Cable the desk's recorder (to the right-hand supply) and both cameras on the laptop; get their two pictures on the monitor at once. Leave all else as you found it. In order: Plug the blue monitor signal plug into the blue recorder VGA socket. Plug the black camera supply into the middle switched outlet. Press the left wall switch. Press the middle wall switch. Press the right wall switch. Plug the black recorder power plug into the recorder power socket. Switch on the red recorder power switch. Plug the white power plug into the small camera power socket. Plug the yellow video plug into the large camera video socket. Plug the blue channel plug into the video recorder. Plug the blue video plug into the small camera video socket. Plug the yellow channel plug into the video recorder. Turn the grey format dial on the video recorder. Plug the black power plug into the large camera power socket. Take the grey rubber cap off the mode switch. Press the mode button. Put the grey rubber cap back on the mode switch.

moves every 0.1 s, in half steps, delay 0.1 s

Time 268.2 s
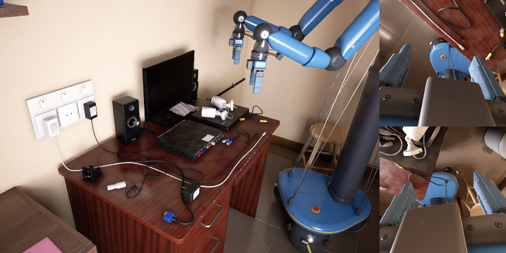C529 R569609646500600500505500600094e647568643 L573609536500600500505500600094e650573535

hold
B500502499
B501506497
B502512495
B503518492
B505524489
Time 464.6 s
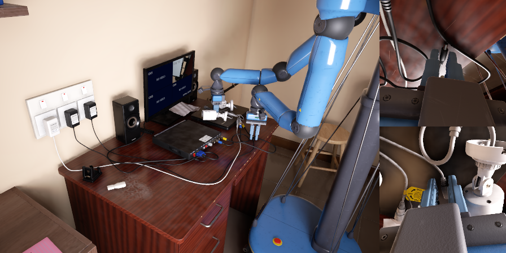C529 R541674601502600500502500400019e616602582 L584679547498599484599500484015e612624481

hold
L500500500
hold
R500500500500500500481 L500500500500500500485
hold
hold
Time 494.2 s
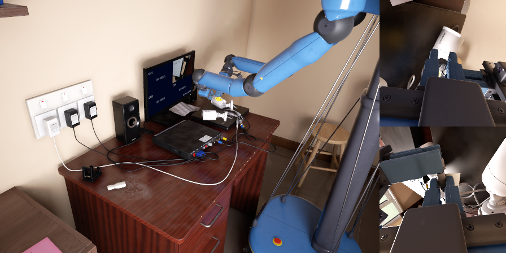C529 R543651612467571438534571562012e627604602 L535653617533571563534429562016e570600523

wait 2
L500500503
L494500506
L489500506
L489498506
hold
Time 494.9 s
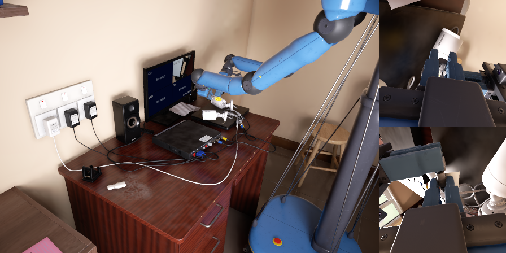C529 R543650613466571438534570562012e627604602 L533653618534571562534429562016e568598525

L497498500
hold
hold
hold
L504500498
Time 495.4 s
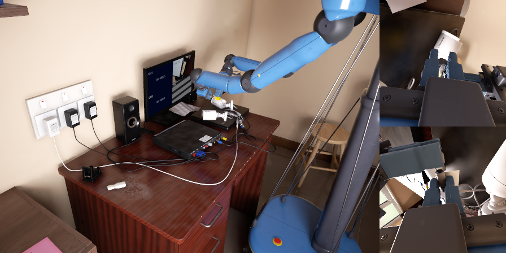C529 R543650613466571438534570562012e627604602 L533653619534571562534429562016e567597525

L507500496
L513498493
L514498491
L511500494
hold
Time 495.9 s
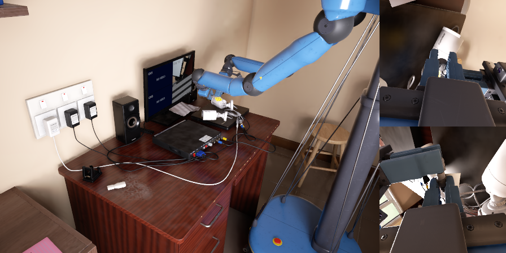C529 R543651612467571438534571562012e627604602 L534653617533571562534429562016e570600523

hold
hold
hold
hold
hold
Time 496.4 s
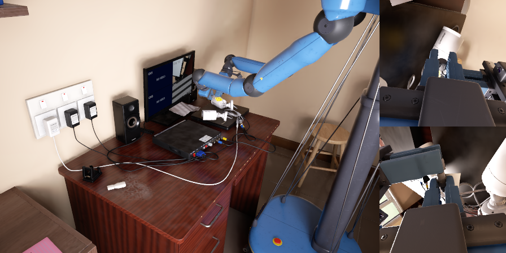C529 R543651612467571438534571562012e627604602 L535653617533571563534429562016e570600523

hold
hold
hold
hold
hold
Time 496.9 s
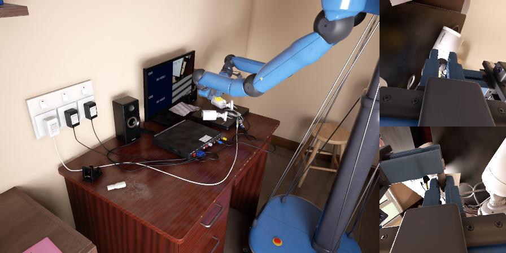C529 R543651612467571438534571562012e627604602 L535653617533571563534429562016e570600523

hold
hold
hold
hold
hold
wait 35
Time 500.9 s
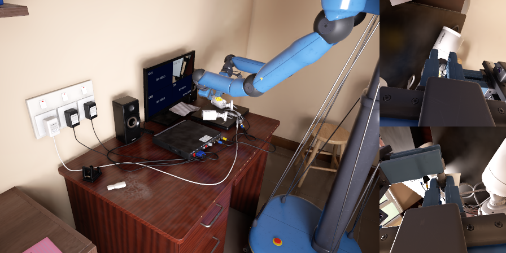C529 R543651612467571438534571562012e627604602 L535653617533571563534429562016e570600523

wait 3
L499500501
L494500506
L490500507
L489500506
hold
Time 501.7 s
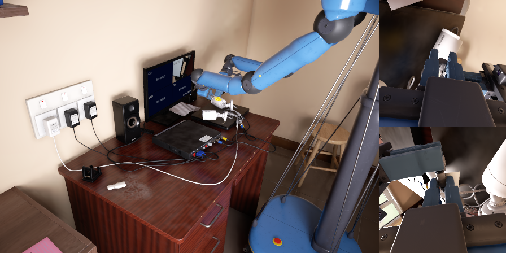C529 R543650613466571438534570562012e627604602 L533653618534571562534429562016e568598525

L497498500
hold
hold
R498504496
R497508492
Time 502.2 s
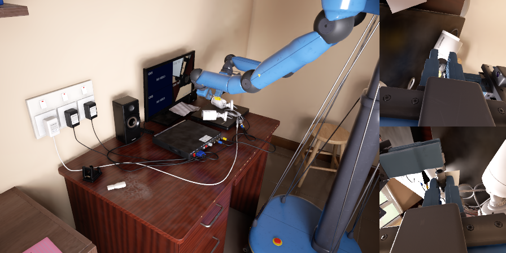C529 R543651613466571438534570562012e627604602 L533653619534571562534429562016e567597526

R495510490 L501498499
R497510492
R498504496
R500500497
hold
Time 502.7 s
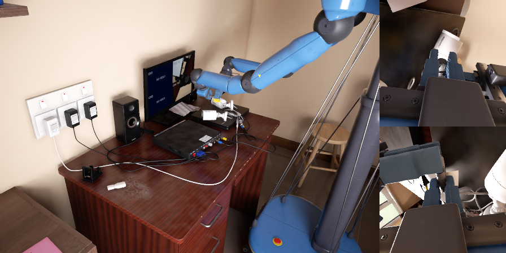C529 R542653611466571438534571562012e627604601 L533653618534571562534429562016e568597525

hold
hold
L501500499
L504500496
L507500496
L507498496
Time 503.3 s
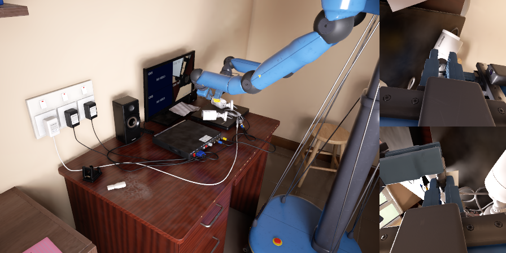C529 R542653611466571438534570562012e627604601 L533653618534571562534429562016e568598525

L507498496
L510500495
L511500494
L513500493
L515500493
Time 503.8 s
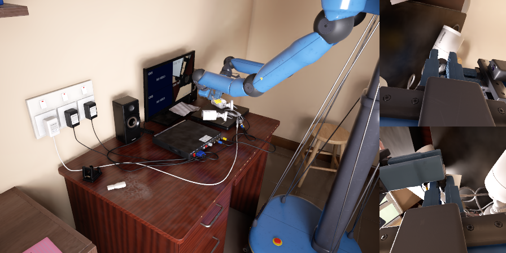C529 R542653611466571438534571562012e627604601 L535653617534571562534429562016e570600523

L515500493
L514500494
hold
hold
L501498501
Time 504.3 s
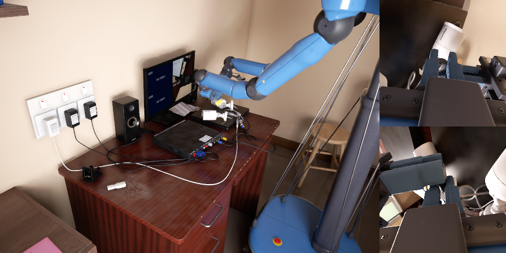C529 R543653610467571437534571562012e627604601 L537653616532571563534429562016e573603521

L494498506
L494498503
hold
hold
L500498500500500500513
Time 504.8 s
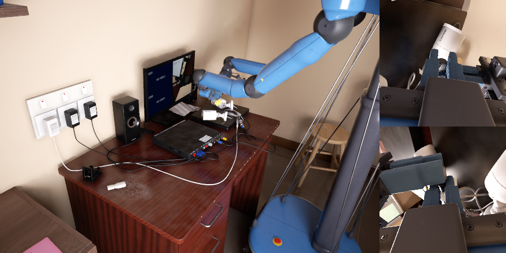C529 R542653611467571438534571562012e626604601 L536653616534571562534429562016e571601522

hold
L503500500
hold
hold
L499496499
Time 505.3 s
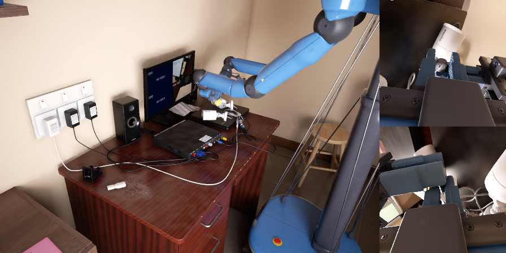C529 R542653611466571438534570562012e627604601 L536653616534571562534429562029e571601522

L490484488
R499502501504500498500 L481470474500500500531
R488516510522502488500 L478468462
R476528519540506478500 L477474451499498501500
R474532522549508472500 L477484431497498509500
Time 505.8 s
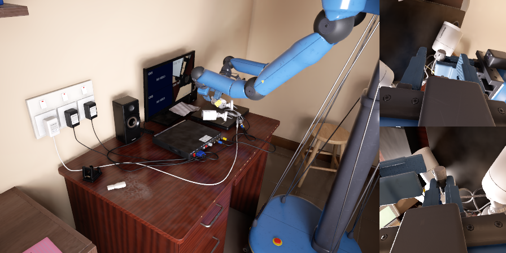C529 R541655612469576444537565567012e625603600 L533648611533571562534429562057e571603519

R475534523550508470500 L476492409498496514500
R475532526552508472500 L476496397499496516500
R478528526550508473500 L476498395498496514500
R484528520542506476500 L476498395496496516500
R486528515531504482500 L475500393496496516500
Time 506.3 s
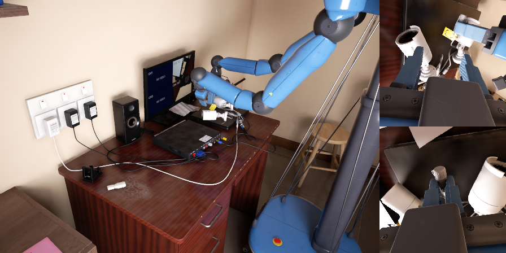C529 R534664618490599487554516583012e612595595 L526645587522575562540435565060e577613504

R492526509517502491500 L476500395496494516500
R497524503 L478498402496496516500
R500526500 L486498440499498510500
R500524500500500503510 L497500480
R500514500
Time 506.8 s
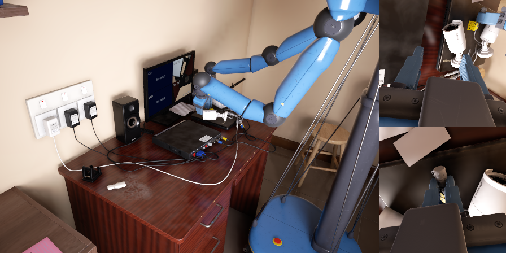C529 R532671620499600501556500583012e603585594 L520644561509579561545442568060e585618492

R500504500500500500500
R500500500
hold
hold
hold
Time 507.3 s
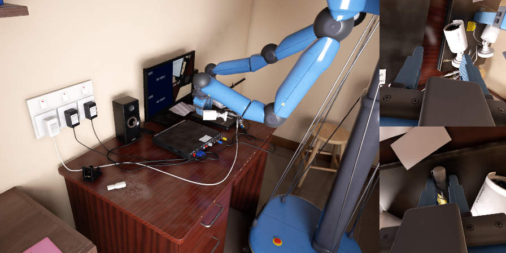C529 R532673621498600501556500583022e602584594 L520645561509579561545442568060e585618492

hold
R500470500
R500442500
R501432499
R504430498500500500538
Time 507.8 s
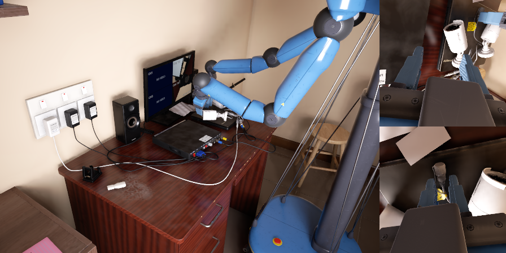C529 R532667621498600502556500583022e606589593 L520645561509579561545442568060e585618492

R517438500494500506500
R535448500490502513500
R558462500484504520500
R574474498480504527500
R582478498477502530500
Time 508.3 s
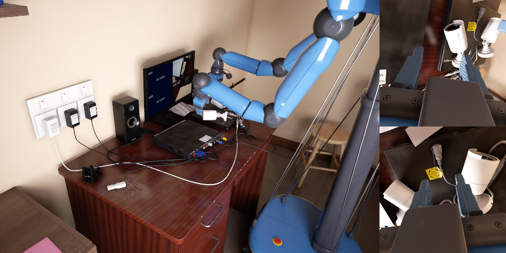C529 R539652620488599495557511582048e619602592 L520645561509579561545442568060e585618492

R592474496474504533500
R600470496473504538500
R603470496470504540500
R590472498474504536500
R551484499486502520500
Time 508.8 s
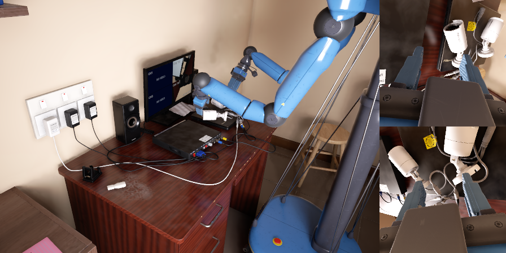C529 R565644620455585473549549572060e650618587 L520645561509579561545442568060e585618492

hold
hold
hold
hold
R503498500
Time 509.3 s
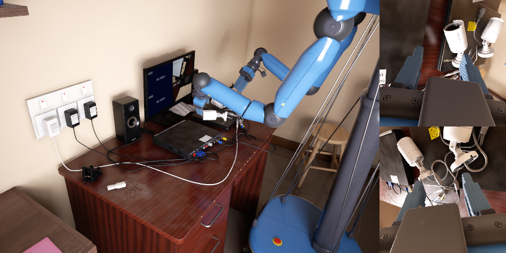C529 R571642619448579468545557569060e656620585 L520645561509579561545442568060e585618492

R504498501
hold
hold
R500500500
hold
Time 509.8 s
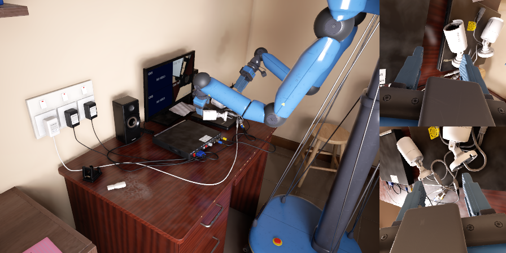C529 R571642620448579468545557569060e656620585 L520645561509579561545442568060e585618492

hold
hold
hold
hold
hold
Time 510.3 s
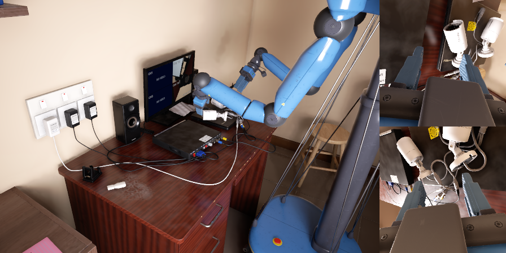C529 R571642620448579468545557569060e656620585 L520645561509579561545442568060e585618492

hold
hold
hold
hold
hold
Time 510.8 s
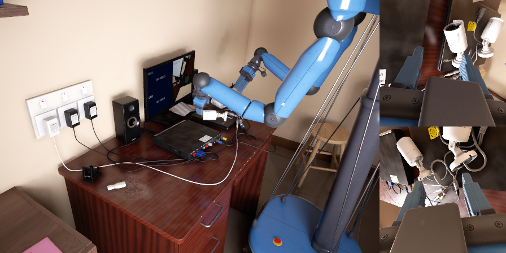C529 R571642620448579468545557569060e656620585 L520645561509579561545442568060e585618492

done
